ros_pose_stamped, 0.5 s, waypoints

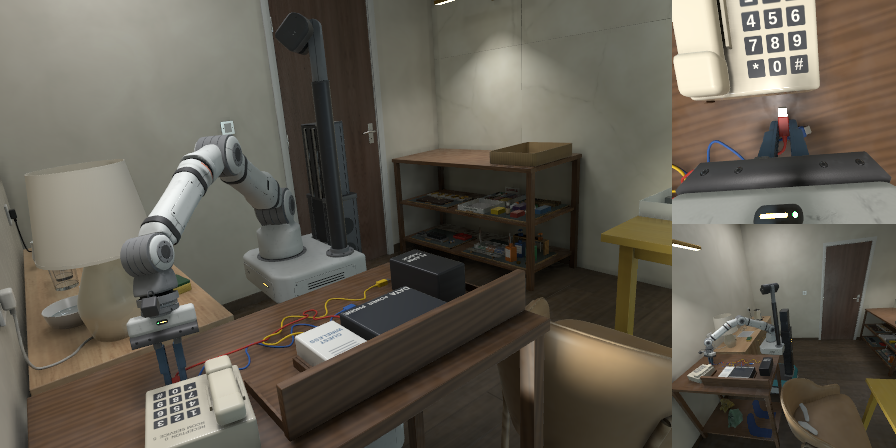R 521 581 33, 3 25 -97, 99 -16 -1, 14. Base. Camera 594 1357 479, -47 -84 -27, -85 51 -11
pose: {position: {x: 0.5212, y: 0.5806, z: 0.0332}, orientation: {x: -0.756, y: -0.641, z: -0.096, w: 0.087}}
gripper: {position: 0.0139}
base: {forward: 0.0000, left: 0.0000, turn_left: 0.000}

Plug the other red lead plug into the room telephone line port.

pose: {position: {x: 0.5233, y: 0.5840, z: 0.0332}, orientation: {x: -0.756, y: -0.641, z: -0.096, w: 0.087}}
gripper: {position: 0.0000}
